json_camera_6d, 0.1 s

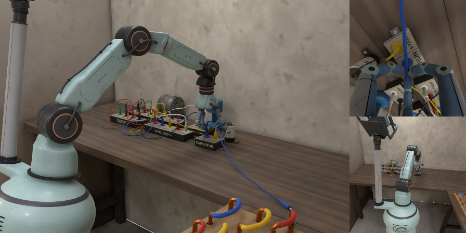R 130 51 1670, 1 97 26, -98 -4 20, 16, tips 0 -16 133, 14 8 133, -14 8 133. Base. Camera 560, -1 -96 -26
{"arm": {"position": [0.130, 0.051, 1.670], "rotation": [-0.208, 0.255, -0.944, -0.978, -0.044, 0.203], "gripper": 0.016, "thumb": [0.000, -0.016, 0.133], "index": [0.014, 0.008, 0.133], "middle": [-0.014, 0.008, 0.133]}, "base": [0.000, 0.000, 0.000]}

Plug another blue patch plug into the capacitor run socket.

{"arm": {"position": [0.132, 0.052, 1.670], "rotation": [-0.208, 0.255, -0.944, -0.978, -0.044, 0.203], "gripper": 0.006, "thumb": [0.000, -0.011, 0.132], "index": [0.009, 0.005, 0.132], "middle": [-0.010, 0.006, 0.132]}, "base": [0.000, 0.000, 0.000]}
